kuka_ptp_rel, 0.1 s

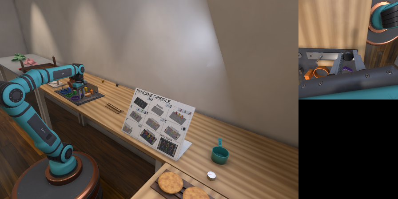R joints -21 -26 123 0 83 -79, 372 115 86, 0 0 -100, -98 -17 0, 28. Base. Camera -375 -1085 695, 74 52 -43, 58 -81 3

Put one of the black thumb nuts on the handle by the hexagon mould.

PTP_REL {A1 -0.94, A2 0.09, A3 -0.01, A4 -0.18, A5 -0.07, A6 -3.16}
GRIP(0.3)
